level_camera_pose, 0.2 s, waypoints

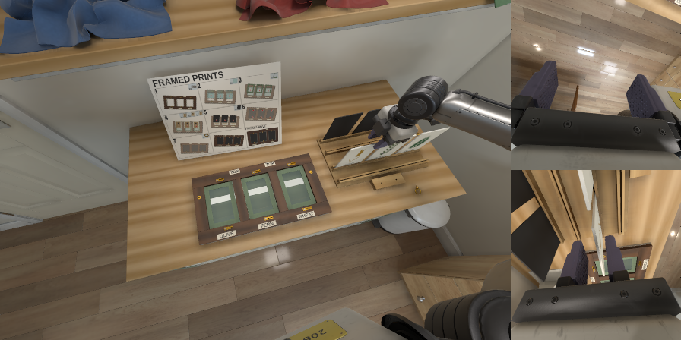R 378 516 332, 0 100 0, 24 0 -97, 26. L -377 240 -133, 0 100 0, 94 0 34, 94. Base. Head -20 66. Camera 1521, 0 91 41, 100 0 0
R595629333500600500524500403026 L406560217500600500594500534094 B500500500 E500500

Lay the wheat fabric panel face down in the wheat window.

hold
